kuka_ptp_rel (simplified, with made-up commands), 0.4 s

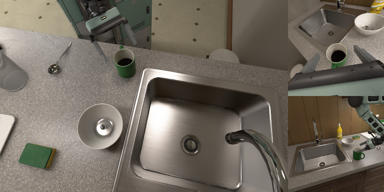R joints 10 84 -12 144 162 103 -3, 547 -195 292, 81 3 -59, 4 -100 1, 110. Torso joints 988. Camera 897 -307 753, -32 18 -93, 55 84 -3

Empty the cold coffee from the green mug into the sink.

PTP_REL {A1 0.41, A2 0.03, A3 0.57, A4 0.01, A5 0.06, A6 -0.08, A7 -0.65}
